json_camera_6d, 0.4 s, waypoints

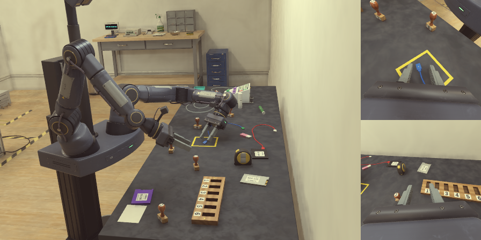R 26 96 1450, 88 44 19, 4 33 -94, 44. L 125 86 1864, -53 83 -18, -62 -23 75, 44. Base. Camera 733, -6 -94 -33
{"right": {"position": [0.026, 0.096, 1.450], "rotation": [0.481, -0.835, -0.265, 0.044, 0.325, -0.945], "gripper": 0.044}, "left": {"position": [0.125, 0.086, 1.864], "rotation": [-0.582, -0.508, -0.635, -0.620, -0.228, 0.751], "gripper": 0.044}, "base": [0.000, 0.000, 0.000]}

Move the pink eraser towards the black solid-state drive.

{"right": {"position": [0.026, 0.096, 1.450], "rotation": [0.481, -0.835, -0.266, 0.044, 0.326, -0.945], "gripper": 0.044}, "left": {"position": [0.153, 0.049, 1.864], "rotation": [-0.491, -0.479, -0.728, -0.762, -0.169, 0.625], "gripper": 0.044}, "base": [0.000, 0.000, 0.000]}
